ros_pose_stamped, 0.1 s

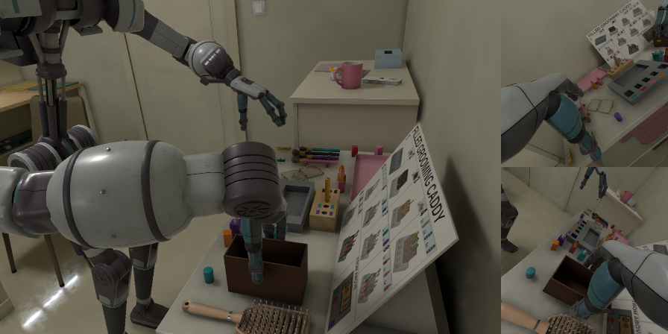R 699 -297 89, 0 0 -100, -1 100 0, 94, tips 21 1 153, 30 115 154, 6 115 154. L 531 247 157, 22 -4 -97, -96 18 -23, 119, tips 22 14 152, 30 -130 154, 6 -130 154. Base. Camera 864 -794 528, -31 84 -44, 95 31 -7
right_pose: {position: {x: 0.6993, y: -0.2975, z: 0.0886}, orientation: {x: -0.004, y: 1.000, z: -0.001, w: 0.001}}
right_gripper: {position: 0.0941}
right_thumb: {thumb_x: 0.0214, thumb_y: 0.0006, thumb_z: 0.1534}
right_index: {index_x: 0.0298, index_y: 0.1151, index_z: 0.1544}
right_middle: {middle_x: 0.0058, middle_y: 0.1151, middle_z: 0.1544}
left_pose: {position: {x: 0.5310, y: 0.2473, z: 0.1570}, orientation: {x: -0.636, y: 0.763, z: -0.086, w: 0.073}}
left_gripper: {position: 0.1190}
left_thumb: {thumb_x: 0.0215, thumb_y: 0.0136, thumb_z: 0.1519}
left_index: {index_x: 0.0299, index_y: -0.1297, index_z: 0.1536}
left_middle: {middle_x: 0.0058, middle_y: -0.1302, middle_z: 0.1545}
base: {forward: 0.0000, left: 0.0000, turn_left: 0.000}

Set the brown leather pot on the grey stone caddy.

right_pose: {position: {x: 0.6993, y: -0.2975, z: 0.0815}, orientation: {x: -0.004, y: 1.000, z: -0.001, w: 0.002}}
right_gripper: {position: 0.0938}
right_thumb: {thumb_x: 0.0217, thumb_y: 0.0012, thumb_z: 0.1533}
right_index: {index_x: 0.0298, index_y: 0.1146, index_z: 0.1548}
right_middle: {middle_x: 0.0058, middle_y: 0.1149, middle_z: 0.1544}
left_pose: {position: {x: 0.5310, y: 0.2475, z: 0.1570}, orientation: {x: -0.636, y: 0.763, z: -0.086, w: 0.074}}
base: {forward: 0.0001, left: 0.0002, turn_left: 0.000}
